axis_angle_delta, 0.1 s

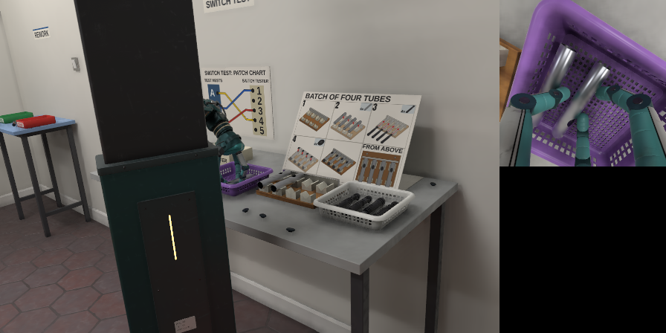R 269 -289 22, -11 -5 -99, 91 41 -12, 42, tips 0 -29 152, 25 15 153, -26 15 153. Base. Camera -962 108 458, 90 -33 -29, -37 -93 -8

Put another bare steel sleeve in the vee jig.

position: -0.1 -0.1 -0.2; rotation: 0.15 -0.99 -0.03 0.2; gripper: 4.2; thumb: 0.0 0.0 0.0; index: 0.0 0.0 0.0; middle: 0.0 0.0 0.0
base: 0.0 0.0 0.0
